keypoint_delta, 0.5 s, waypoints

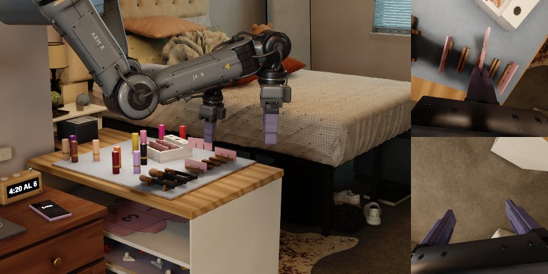R 155 382 1425, 0 100 0, 5 0 100, 94. L 15 559 2011, -8 100 5, 44 -1 90, 2. Base. Camera 1460, 0 27 96, 100 0 0

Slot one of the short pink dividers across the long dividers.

R500500500 L414486568493501484520501490 B500500500
